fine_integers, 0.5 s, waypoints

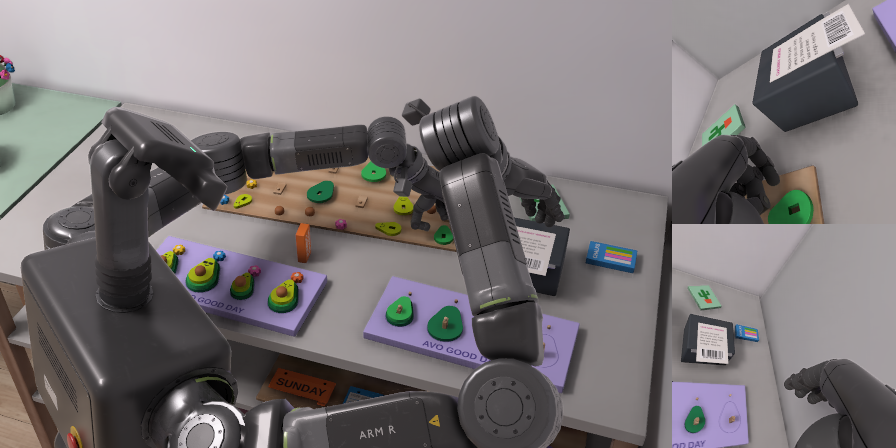R 519 -178 328, 0 0 -100, 100 0 0, 96, tips 15 -12 123, 21 106 124, 4 106 125, -13 107 122, -28 104 102. L 692 135 29, 0 0 -100, -85 53 0, 28, tips 17 -17 107, 16 -76 108, 6 -44 75, -10 -40 66, -21 -39 60. Base. Camera -122 -769 1034, 42 65 -63, 83 -56 -3
51888,-17756,32806,-22208,-22205,26,9600,1494,-1204,12306,2112,10565,12424,394,10633,12532,-1255,10668,12163,-2816,10435,10223,69236,13451,2859,15161,-27473,4,2808,1656,-1691,10660,1626,-7643,10790,615,-4355,7483,-965,-4045,6611,-2146,-3918,6004,0,0,0

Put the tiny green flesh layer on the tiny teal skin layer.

51921,-17754,32760,-22202,-22199,23,9600,1492,-1200,12307,2112,10562,12425,393,10631,12533,-1256,10666,12164,-2816,10434,10224,69588,13244,465,12857,-28605,-53,2901,1669,-1704,10674,1630,-7637,10796,617,-4357,7494,-972,-4080,6577,-2129,-3919,6012,-4,-5,-1
